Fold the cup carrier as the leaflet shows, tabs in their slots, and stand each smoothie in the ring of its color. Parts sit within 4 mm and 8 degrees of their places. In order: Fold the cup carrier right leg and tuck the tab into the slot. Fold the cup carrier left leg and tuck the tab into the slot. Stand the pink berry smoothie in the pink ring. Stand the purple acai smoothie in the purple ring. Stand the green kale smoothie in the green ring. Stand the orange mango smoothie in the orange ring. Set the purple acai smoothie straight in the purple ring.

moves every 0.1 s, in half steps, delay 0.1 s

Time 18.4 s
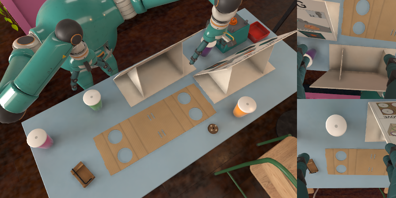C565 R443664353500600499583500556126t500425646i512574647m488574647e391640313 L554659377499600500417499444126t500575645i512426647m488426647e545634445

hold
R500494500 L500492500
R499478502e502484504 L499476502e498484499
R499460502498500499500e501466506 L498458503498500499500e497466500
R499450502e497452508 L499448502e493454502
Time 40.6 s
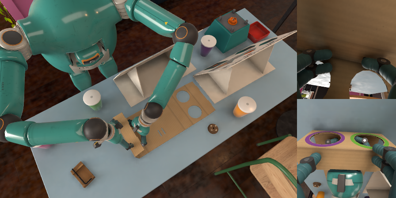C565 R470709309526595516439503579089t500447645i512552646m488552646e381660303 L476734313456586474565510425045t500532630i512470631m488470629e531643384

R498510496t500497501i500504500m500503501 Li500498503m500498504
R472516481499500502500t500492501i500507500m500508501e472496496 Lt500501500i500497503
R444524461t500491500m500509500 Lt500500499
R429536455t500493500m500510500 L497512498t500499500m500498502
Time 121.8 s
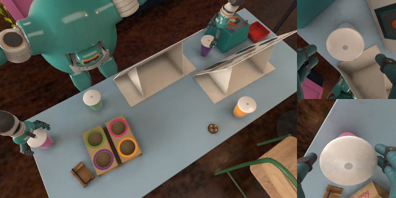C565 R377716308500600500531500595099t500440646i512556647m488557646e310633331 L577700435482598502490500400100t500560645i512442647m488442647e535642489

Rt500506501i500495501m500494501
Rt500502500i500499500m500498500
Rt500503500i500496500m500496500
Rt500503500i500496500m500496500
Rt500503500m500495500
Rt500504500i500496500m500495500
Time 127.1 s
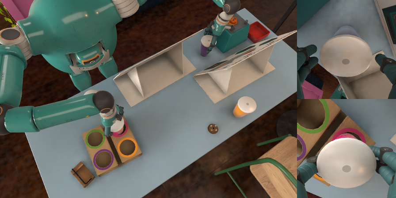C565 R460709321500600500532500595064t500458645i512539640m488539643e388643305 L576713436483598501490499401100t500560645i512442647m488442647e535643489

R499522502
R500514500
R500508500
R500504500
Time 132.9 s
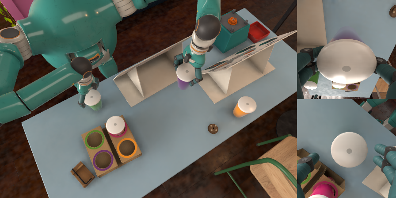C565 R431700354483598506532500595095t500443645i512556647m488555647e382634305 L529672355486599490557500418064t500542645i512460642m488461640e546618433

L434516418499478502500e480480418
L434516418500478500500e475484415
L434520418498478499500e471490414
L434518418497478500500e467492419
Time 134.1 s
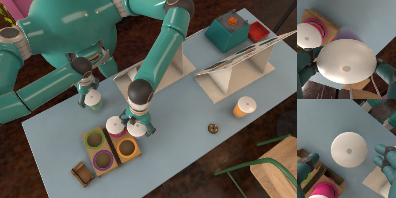C565 R431700354483598506532500595095t500443645i512556647m488555647e382634305 L481686307492599485588500452064t500542645i512460642m488461640e516616381

L417520440499482502500e418514439
L421518446499484502500
L424520454498488499500
L427520461498492499500
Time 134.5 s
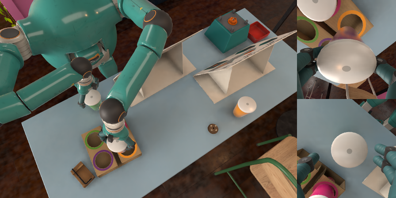C565 R431700353483598506532500595095t500443645i512556647m488555647e382634305 L465690296493599484593500463064t500542645i512460642m488461640e503619371

L432520467500494500500
L443516476499494502500
L454514482
L471508488
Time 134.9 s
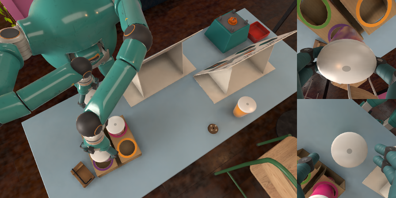C565 R430700353484598506532500595095t500443645i512556647m488555647e382634305 L449695288494598483595500468064t500542645i512460642m488461640e486626363

L486502495
hold
hold
hold
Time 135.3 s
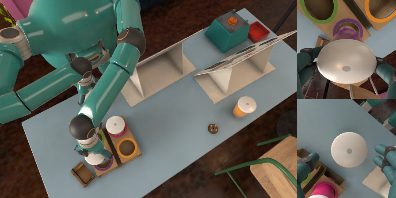C565 R431700354484598506532500595095t500443645i512556647m488555647e382634305 L446696287494598483595500468064t500542645i512460642m488461640e484627363

R498520506 L500514497500498500500
R498540509 L499532494501498498500
R498552506 L500546497
R499554502 L501548498
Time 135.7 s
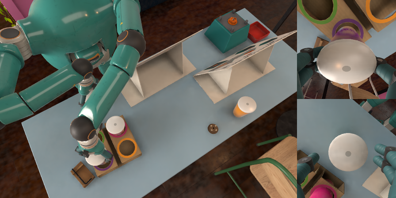C565 R430706355483598506532500595095t500443645i512556647m488555647e383639304 L446701286495599483595500469064t500542645i512460642m488461640e483631362

R500546500498498499500 L500548500
R500536500 L500542500
R499518502500500500500 L500530500
R500506500 L500522500
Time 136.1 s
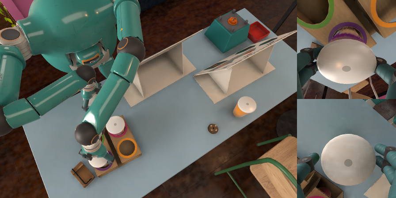C565 R430715355484599505531500595095t500443645i512556647m488555647e384644304 L446711286495599484595500469064t500542645i512460642m488461640e483636360

L500514500
L500508500
hold
L500500503
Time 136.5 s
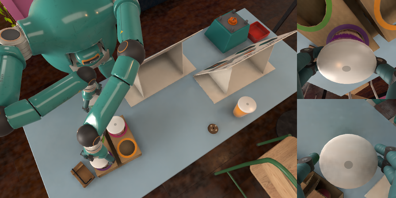C565 R430715355483598505531500595095t500443645i512556647m488555647e384644304 L446714286495598483595500469064t500542645i512460642m488461640e483637360

hold
hold
Rt500505500i500496500m500497499 L500500500t500485498i500513498m500513498
Rt500506500i500495500 Lt500495500i500505500m500504500
Ri500495500m500496500 Lt500501501i500499501m500499501
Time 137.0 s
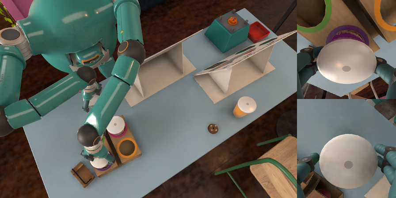C565 R430715355484598505531500595092t500445645i512554647m488554647e384644304 L446715286495598483595500469064t500542645i512460642m488461640e483637360

Ri500495500m500495500 Lt500502501i500498503m500498503
Ri500495500m500494500 Lt500503501i500497504m500498505
Rt500501500i500495500 Lt500503500i500496503m500497505
Rt500502500i500495500m500495500 Lt500513500i500488502m500487504
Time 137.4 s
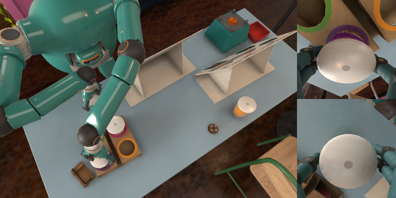C565 R430715355484598505531500595083t500449645i512548647m488548646e384644304 L447714286495598483595500469071t500546646i512456645m488458644e483637360

Rt500503500i500495498m500495498 Lt500516500i500489501m500487502
Rt500504501i500495497m500495497 Lt500513499
Rt500504500i500494493m500494493 Lt500503500i500496500
Rt500504500i500495493m500500501 Lt500498500
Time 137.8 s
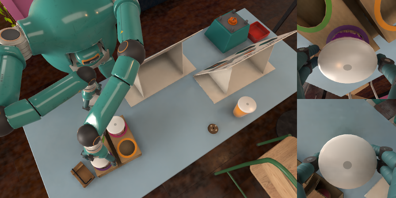C565 R430715355484598505531500595074t500452645i512542644m488543644e384644304 L446714286495598483595500469098t500560645i512445647m488445647e483637360

Rt500503498i500495493
Rt500503500i500498501m500496500
Rt500511500i500492503m500488497
Rt500520499i500486502m500482495
